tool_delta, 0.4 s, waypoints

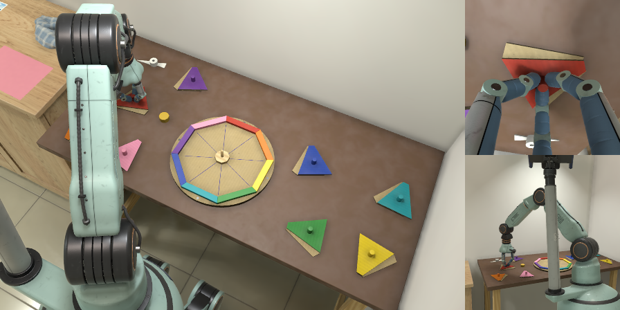R -294 1001 841, 0 100 0, -79 0 61, 8, tips 0 -12 146, 11 6 147, -11 6 146. Base. Camera 1025, 0 84 54, 100 0 0

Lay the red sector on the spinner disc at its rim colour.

R500500486500500500492t500507497i491495494m509495495 B500500500
